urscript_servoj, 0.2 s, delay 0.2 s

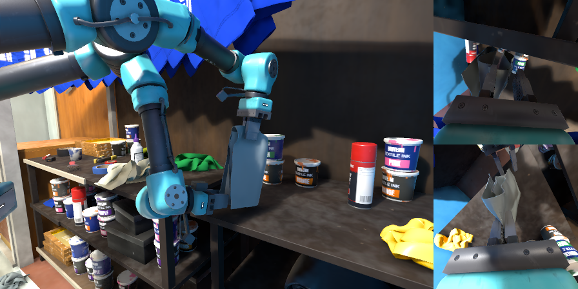R joints -23 73 39 -13 87 26, 769 31 933, -19 1 -98, -4 100 1, 3. L joints -20 73 103 35 -79 -22, 679 47 752, 96 19 -21, -19 98 0, 32. Camera 437 -517 999, 38 91 -14, 92 -39 -2
servoj([-0.4058, 1.2666, 0.6762, -0.2335, 1.5171, 0.4475]) # right
rq_move(246) # right
servoj([-0.3467, 1.2766, 1.7905, 0.6071, -1.3804, -0.3904]) # left
rq_move(167) # left

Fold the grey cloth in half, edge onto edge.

servoj([-0.4059, 1.2670, 0.6752, -0.2336, 1.5181, 0.4485]) # right
rq_move(255) # right
servoj([-0.3333, 1.2783, 1.7719, 0.5954, -1.3649, -0.3990]) # left
